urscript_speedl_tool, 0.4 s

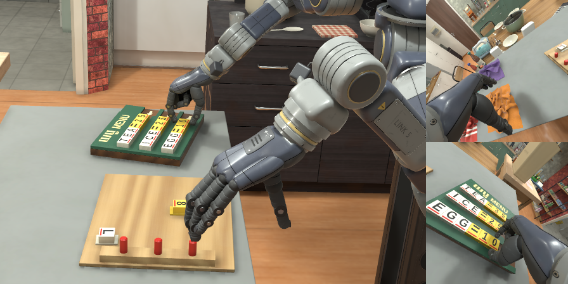R -38 674 1610, -2 100 1, -98 -2 19, 18, tips 15 24 124, 15 69 125, 7 45 62, -10 42 56, -22 42 51. L 58 468 786, 0 100 0, 99 0 14, 96, tips 15 12 123, 21 -106 124, 4 -106 125, -13 -107 122, -28 -104 102. Base. Camera 716, 2 41 91, 100 -5 0

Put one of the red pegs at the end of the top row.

speedl(in_tool([0.003, 0.001, -0.038, 0.00, 0.00, 0.00]), a=5) # right
rq_move(218) # right
set_thumb([0.000, 0.011, 0.000]) # right
set_index([0.000, -0.005, 0.000]) # right
set_middle([0.000, -0.003, 0.030]) # right
set_ring([0.000, -0.006, 0.025]) # right
set_little([0.002, -0.008, 0.023]) # right
speedl(in_tool([0.000, 0.000, 0.000, 0.00, 0.00, 0.00]), a=5) # left
rq_move(0) # left
set_thumb([0.000, 0.000, 0.000]) # left
set_index([0.000, 0.000, 0.000]) # left
set_middle([0.000, 0.000, 0.000]) # left
set_ring([0.000, 0.000, 0.000]) # left
set_little([0.000, 0.000, 0.000]) # left
set_base([0.000, 0.000, 0.000])
